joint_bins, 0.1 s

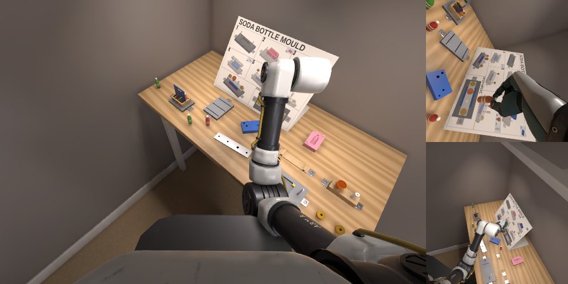R joints 29 -9 112 -10 -89 -45, 557 -224 194, 34 -41 -85, 85 52 9, 0, tips 15 36 124, 16 55 125, 7 44 70, -10 41 62, -22 40 57. Torso joints 425. Base. Camera 66 -7 615, 55 1 -84, 1 -100 -1

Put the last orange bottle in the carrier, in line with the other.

128 129 128 129 128 128 0 128 128 128 128 128 128 128 128 128 128 128 128 128 128 128 128 124 135 138
